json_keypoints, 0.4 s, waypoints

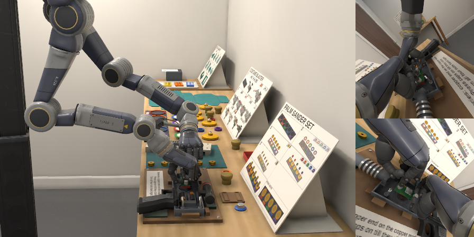R 399 -277 25, 8 -2 -100, 96 -27 8, 1, tips 18 36 106, 19 59 108, 6 43 71, -10 40 63, -21 39 57. L 416 -221 50, -10 -38 -92, 25 89 -39, 0, tips 21 -44 80, 17 -47 124, 6 -44 74, -10 -40 66, -22 -39 59. Base. Camera -38 -1517 614, 30 91 -27, 95 -31 1
{"right": {"points": [389.7, -273.9, 144.7, 389.0, -273.8, 24.3, 408.9, -279.3, 25.9], "thumb": [18.1, 35.6, 105.8], "index": [18.7, 58.9, 108.1], "middle": [6.3, 43.4, 71.0], "ring": [-9.7, 39.9, 63.2], "little": [-20.9, 38.9, 57.1]}, "left": {"points": [428.8, -176.1, 160.6, 418.9, -212.5, 46.2, 413.9, -230.2, 54.0], "thumb": [21.3, -44.0, 80.2], "index": [17.4, -46.7, 124.0], "middle": [6.0, -43.7, 74.3], "ring": [-9.8, -40.1, 65.9], "little": [-22.4, -38.6, 59.5]}, "base": [0.0, 0.0, 0.000]}

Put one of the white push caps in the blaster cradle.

{"right": {"points": [390.4, -274.1, 154.3, 390.0, -274.8, 33.9, 409.2, -280.0, 35.5], "thumb": [19.2, 51.5, 96.0], "index": [22.4, 40.4, 96.4], "middle": [6.3, 43.5, 66.0], "ring": [-9.7, 40.0, 59.6], "little": [-20.7, 39.3, 54.1]}, "left": {"points": [426.5, -176.7, 149.1, 417.2, -210.9, 34.0, 412.2, -228.8, 41.5], "thumb": [20.9, -44.3, 80.8], "index": [16.4, -51.7, 126.0], "middle": [5.7, -43.7, 75.5], "ring": [-9.8, -40.1, 65.8], "little": [-22.4, -38.7, 59.7]}, "base": [-0.1, 0.0, 0.000]}
